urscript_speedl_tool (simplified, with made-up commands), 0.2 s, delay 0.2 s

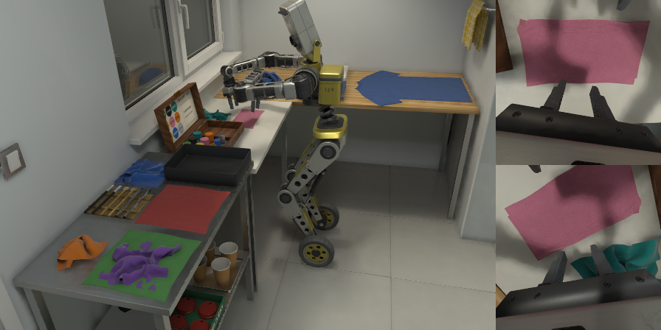R -128 887 2388, 14 99 -6, -49 2 -87, 46. L -4 884 2318, -12 99 9, 48 -2 88, 46. Base. Camera 959, -3 48 88, 100 5 0

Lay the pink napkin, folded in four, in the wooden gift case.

right: speedl(in_tool([0.035, 0.020, 0.030, 0.02, 0.04, -0.35]), a=5)
right: rq_move(141)
left: speedl(in_tool([0.018, 0.022, 0.028, 0.10, 0.03, -0.32]), a=5)
left: rq_move(141)
set_base([0.000, 0.000, 0.00])
